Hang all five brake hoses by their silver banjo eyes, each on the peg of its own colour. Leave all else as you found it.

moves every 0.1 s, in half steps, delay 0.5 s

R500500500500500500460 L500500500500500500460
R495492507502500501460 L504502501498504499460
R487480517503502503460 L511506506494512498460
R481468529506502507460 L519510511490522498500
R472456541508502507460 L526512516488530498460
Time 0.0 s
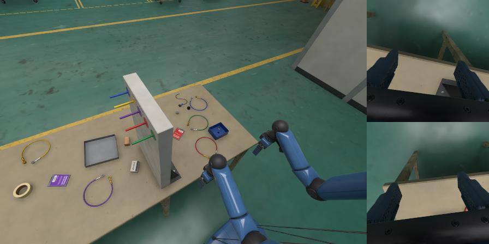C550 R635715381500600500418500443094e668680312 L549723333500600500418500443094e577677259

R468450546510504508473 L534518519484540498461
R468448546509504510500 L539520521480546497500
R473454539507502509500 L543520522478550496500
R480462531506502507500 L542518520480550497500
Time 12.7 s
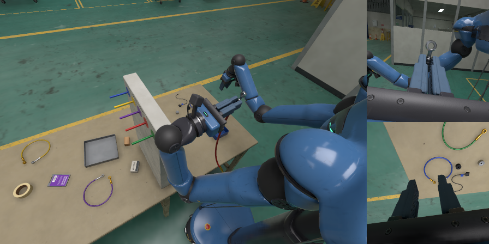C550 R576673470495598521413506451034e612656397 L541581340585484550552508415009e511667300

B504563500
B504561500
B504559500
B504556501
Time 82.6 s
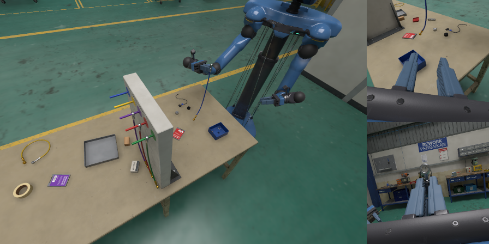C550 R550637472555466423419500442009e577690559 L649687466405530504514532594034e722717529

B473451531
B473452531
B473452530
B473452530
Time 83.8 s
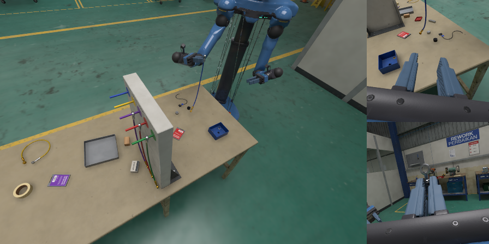C550 R542637496574466442438500421009e544690587 L638687518407530477487532594034e691717598

B479464523
B480465522
B481467521
B483469520
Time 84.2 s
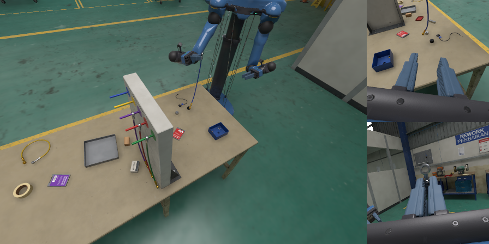C550 R539637502578466448445500417009e533690593 L633687532410530470479532593034e679717616

B483471518
B484472517
B486475516
B487477515
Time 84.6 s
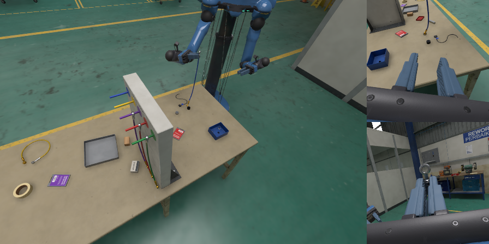C550 R535637507582466454451500413009e524690597 L627687543412530463473532591034e667717631

B488479513
B489481512
B490484511
B491486509
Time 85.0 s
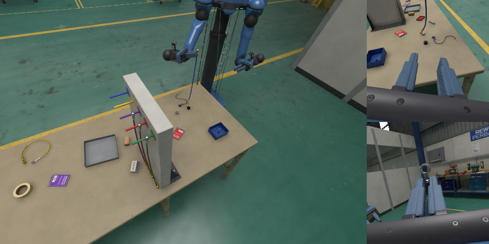C550 R532637511584466458456500410009e516690600 L621687552414530458468532589034e657717641

B493488507
B495490506
B496492505
B497495503
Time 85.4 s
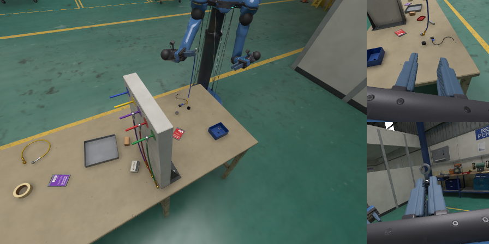C550 R530637514586466462459500409009e510690602 L618687559416530455464532588034e650717649

hold
hold
hold
hold
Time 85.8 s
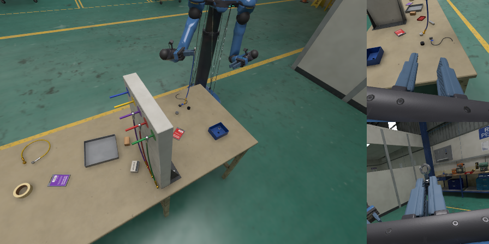C550 R528637515587466464461500408009e507690603 L615687562417530453462532587034e646717652

hold
hold
hold
hold
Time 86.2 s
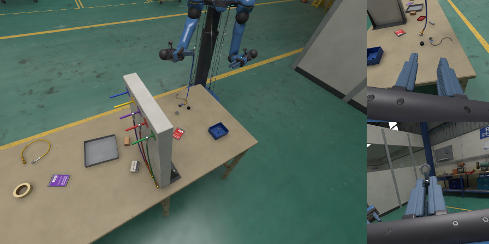C550 R528637516587466464462500408009e507690603 L615687563417530453462532587034e646717653

hold
hold
B500499500
B500496501
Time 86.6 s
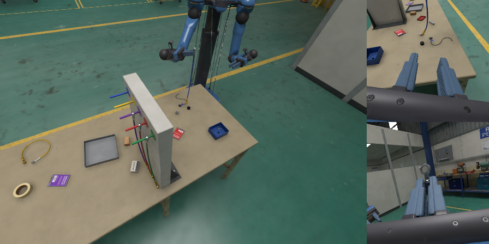C550 R528637516587466464462500408009e507690603 L615687563417530453462532587034e646717653

B500493503
B500490504
B500487505
B501484506
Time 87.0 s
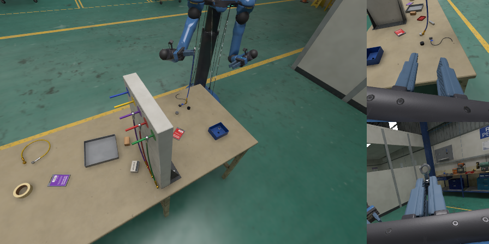C550 R528637516587466464462500408009e507690603 L615688563417530453462532587034e646717653

B501482507
B501479508
B500476509
B500473510
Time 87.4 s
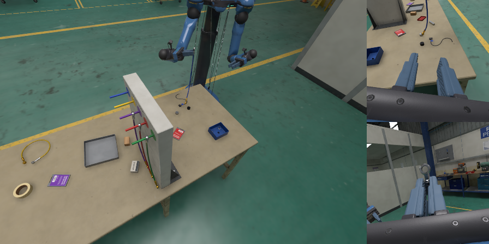C550 R526637515587466465463500407009e503690602 L613688563417530452461532587034e642717653

B501471511
B501468512
B501465512
B501463514
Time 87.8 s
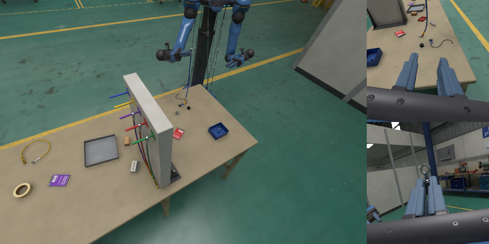C550 R522637513588467467465500406009e496690599 L607688562419530450459532586034e634717654

B502461515
B502458516
B501455516
B501453517
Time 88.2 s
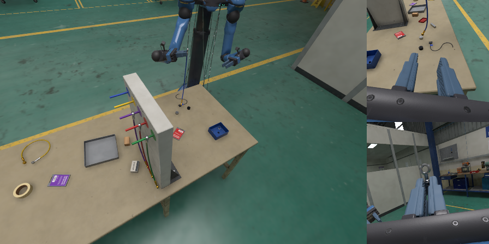C550 R514637510589467470468500405009e485690595 L598688562420530447456532584034e621717654

B502452518
B502450519
B502448520
B502446520
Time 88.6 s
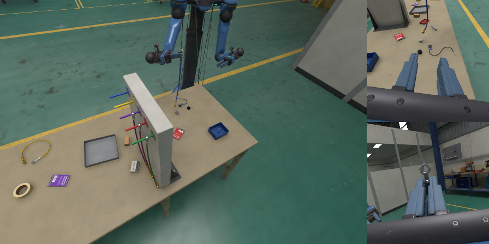C550 R505637505591467474473500404009e471690588 L586687561423530444452532582034e604717654

B502444520
B502443521
B502441522
B502439523
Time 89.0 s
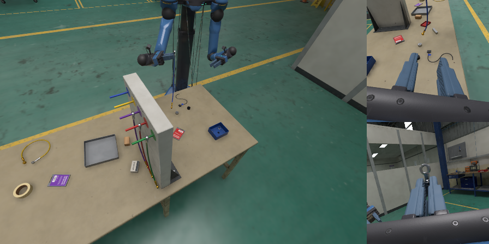C550 R493637498592466479478500402009e455690580 L571687559426530439448532579034e583717653

B503439523
B503438523
B503436524
B503435525
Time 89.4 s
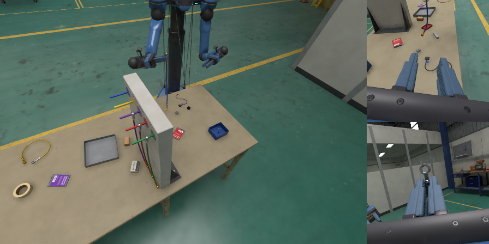C550 R480637490593466485484500401009e437690569 L554687556430530435443532576034e560717651

B503435524
B502435524
B502434525
B503433525
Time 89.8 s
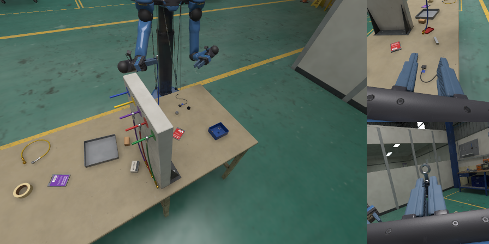C550 R467637480594466492491500400009e418690556 L536688551435530430438532571034e535717646

B503433525
B503433525
B503433525
B503433525
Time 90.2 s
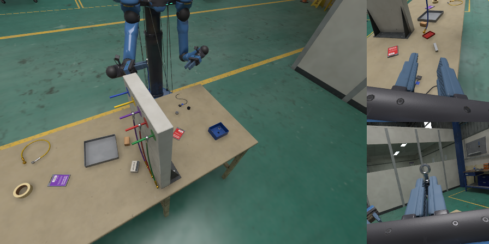C550 R454637469594466499499500400009e400690540 L517687545441530425432532566034e509717639

B503433525
B503434525
B503435524
B502435524
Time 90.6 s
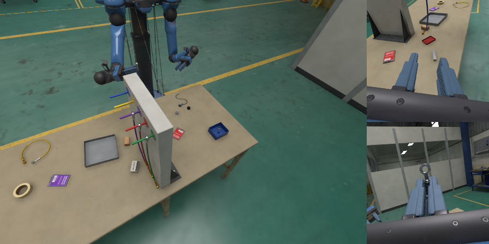C550 R442637456594466506507500400009e382690523 L498687537447530421427532561034e483717630

B502435524
B502437524
B503438523
B503439523
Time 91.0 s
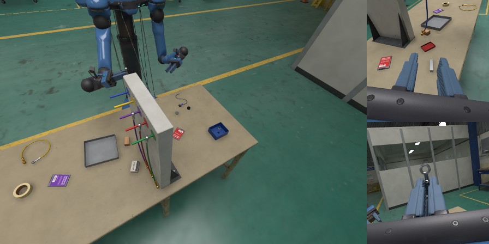C550 R430637443593466514515500401009e365690505 L481687528453530417423532555034e458717619

B502441522
B502442522
B502443521
B502444521
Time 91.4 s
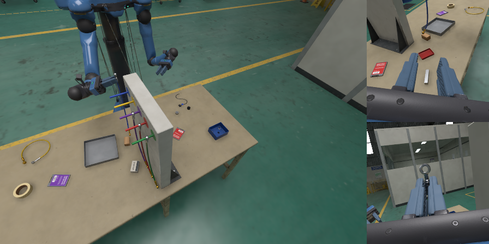C550 R420637429592466521522500402009e351690486 L464687517459530414419532549034e435717607

B502446520
B502448519
B502451518
B502453518
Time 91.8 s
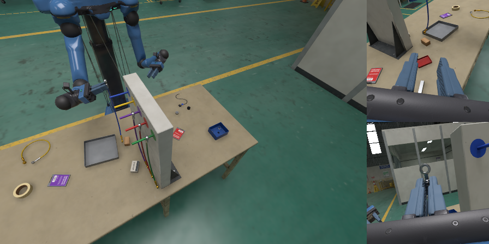C550 R412637416590466527529500404009e339690468 L450687507465530411416532544034e415717595

B502454517
B501456516
B501459515
B501462515
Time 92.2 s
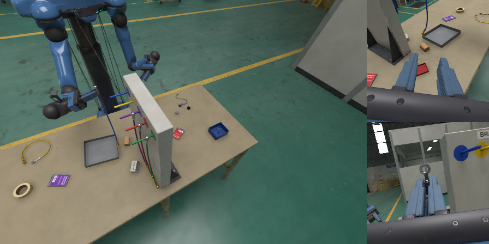C550 R405637403588466532534500406009e330690451 L437687496471530409413532538034e398717582

B502464514
B501466513
B501469512
B501471511
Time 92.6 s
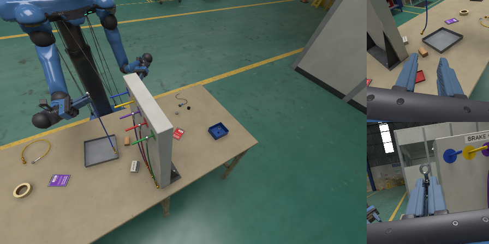C550 R400637392587466537539500408009e322690437 L428688487476530408411532534034e384717571

B501474509
B500477508
B500480507
B501482507
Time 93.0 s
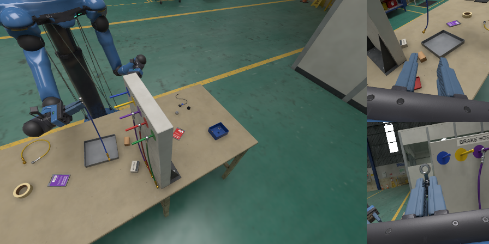C550 R397637383585466540543500410009e318690425 L421688479480530407410532530034e373717562

B501485506
B500489504
B500492503
B500494502
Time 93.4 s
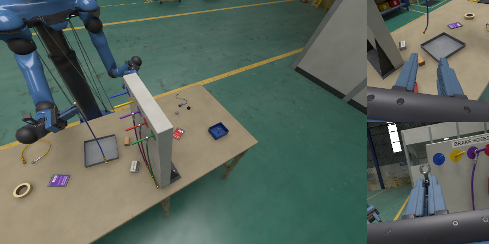C550 R395637377584466543546500411009e314690417 L415687474482530406409532528034e366717555

hold
hold
hold
hold
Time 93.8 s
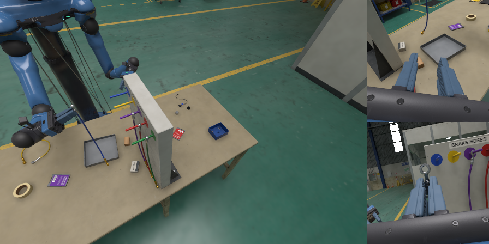C550 R394637373583466544547500412009e313690413 L413688470484530406409532526034e363717552

R502498501
R513496503
R528494507500498500500
R545490511
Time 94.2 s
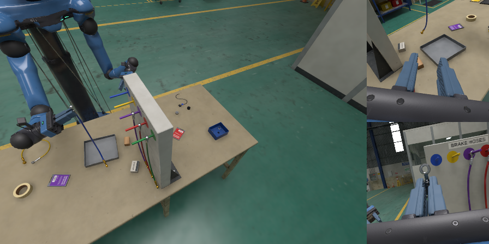C550 R393637373583466544547500412009e312690412 L412687470484530406409532526034e362717551

R561488513500498500500
R574484516500496500500
R582482520500496500500
R575482519
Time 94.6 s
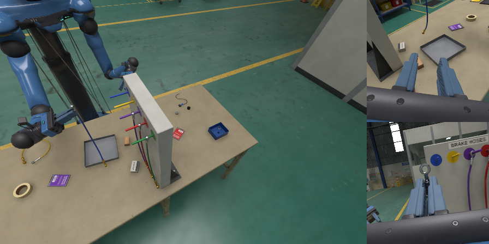C550 R396636374583466545547500412009e314689412 L412687470484530406409532526034e362717551

R563484517500498500500
R548488513
R535492510
R523494506
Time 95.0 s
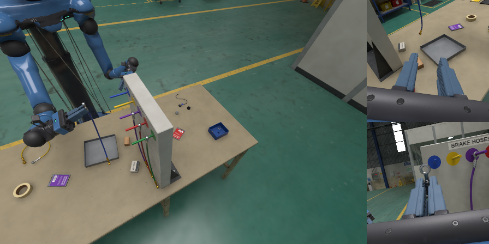C550 R410634377581466547550500413009e323682411 L412687470484530406409532526034e362717551

R513496503
hold
hold
R499498502
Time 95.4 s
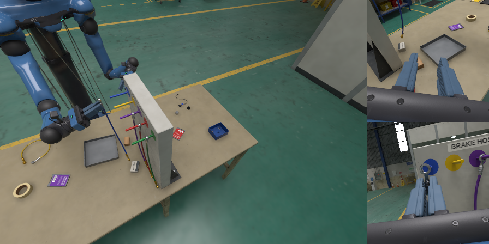C550 R423631380581466548551500414009e330677411 L412688470484530406409532526034e362717551

hold
hold
hold
hold
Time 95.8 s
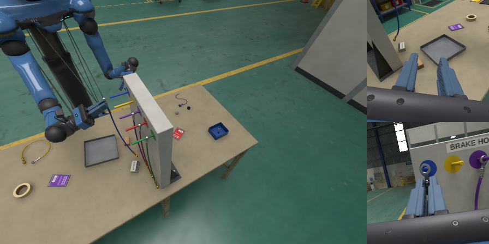C550 R426630381581466548551500414009e331676412 L412688470484530406409532526034e362717551

R497498500
hold
hold
hold
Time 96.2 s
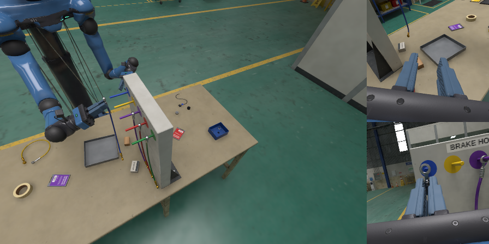C550 R426630381581466548551500414009e331676412 L412688470484530406409532526034e362717551

hold
hold
R505500504498498499500
R512502507
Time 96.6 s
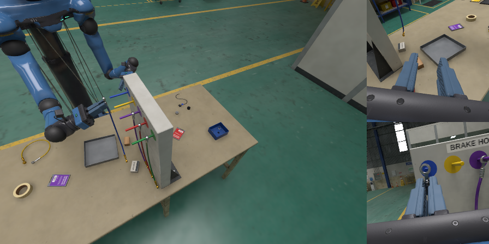C550 R426630381581466548551500414009e331676412 L412688470484530406409532526034e362717551

R517502511500498500500
R518500512
R518498512
R518498512
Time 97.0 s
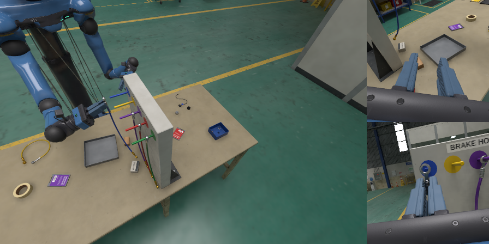C550 R426630381581466548551500414009e331676411 L412688470484530406409532526034e362717551

R525498517
R532498521
R538500523
R540500524
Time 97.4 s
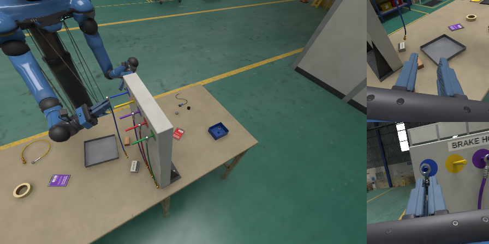C550 R429631383580466549553500415009e333675412 L412688470484530406409532526034e362717551

R529498518
R517498514
R508498506
hold
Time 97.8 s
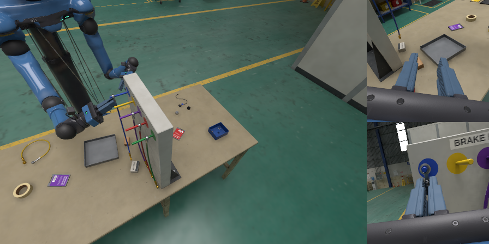C550 R436631387580466550553500415009e337673414 L412687470484530406409532526034e362717551

hold
hold
hold
R499500502500500500517
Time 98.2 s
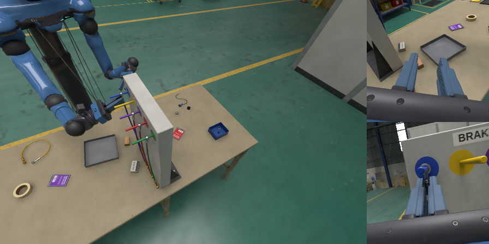C550 R442631391580466550553500415009e340672416 L412688470484530406409532526034e362717551

hold
hold
hold
hold
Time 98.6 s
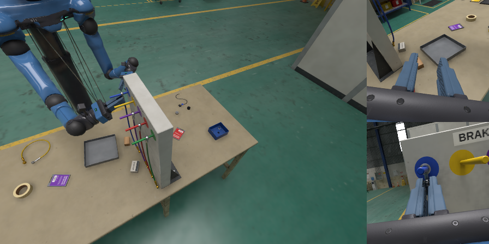C550 R442631391580466549552500415009e340671416 L412688470484530406409532526034e362717551

hold
hold
hold
hold
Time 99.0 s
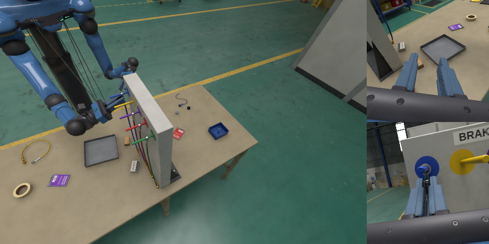C550 R442631391580466549552500415024e340672416 L412687470484530406409532526034e362717551

hold
R485498490
R469498481
R451500471
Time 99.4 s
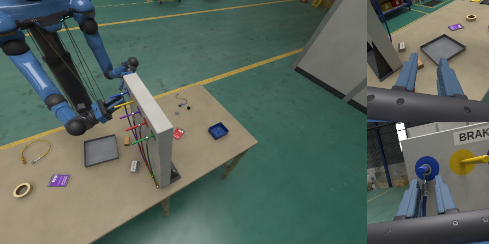C550 R442631391580466549552500415026e340672416 L412688470484530406409532526034e362717551

R440506467496500499500
R446536485478496498500
R458568507458494497508
R469594516443492498500
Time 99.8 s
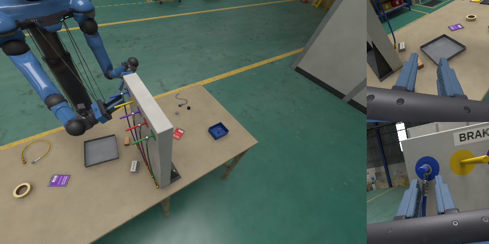C550 R440630389580466549552500415026e338673415 L412688470484530406409532526034e362717551

R473608517434490499500
R473610511433488497500
R472612503433488497500
R468610495433486497500
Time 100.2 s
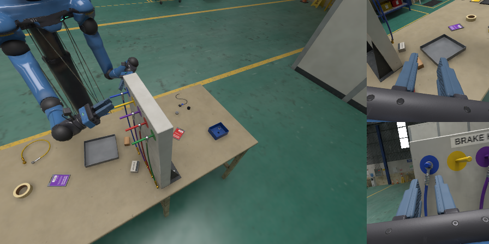C550 R428636385579472554554490416026e332676412 L412687470484530406409532526034e362717551

R466608491434482499500
R464604487434478499500
R461600481436476500500
R455596476436474500500
